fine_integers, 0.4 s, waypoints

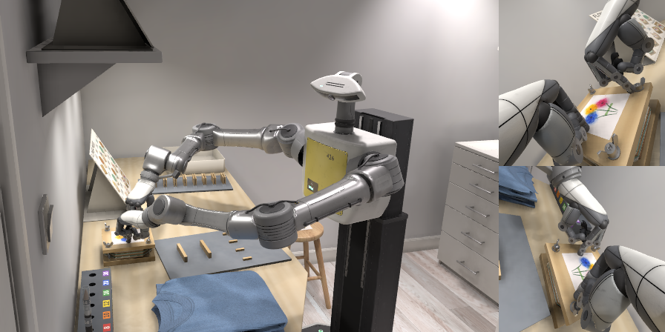R 661 -274 77, -1 0 -100, 85 53 -1, 0, tips 22 48 87, 19 50 134, 7 47 80, -11 43 71. L 731 -187 70, 14 -34 -93, -57 74 -35, 0, tips 22 -47 87, 18 -54 135, 7 -47 81, -11 -44 71. Base. Camera 1098 1233 772, -47 -83 -30, -88 48 2
66103,-27366,7733,-15266,-27384,50,0,2250,4763,8660,1884,4999,13393,686,4733,8030,-1090,4348,7140,73139,-18749,6955,-9660,29056,-5746,0,2246,-4747,8669,1825,-5357,13499,653,-4660,8076,-1089,-4371,7120,0,0,0

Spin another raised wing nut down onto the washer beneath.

66004,-30240,7532,-15303,-27387,27,0,2281,4771,8668,1887,5131,13436,691,4719,8075,-1022,4337,7127,73292,-18871,4945,-9762,29162,-5392,0,2273,-4748,8715,1584,-6656,13733,622,-4695,8090,-1091,-4372,7113,4,-7,1
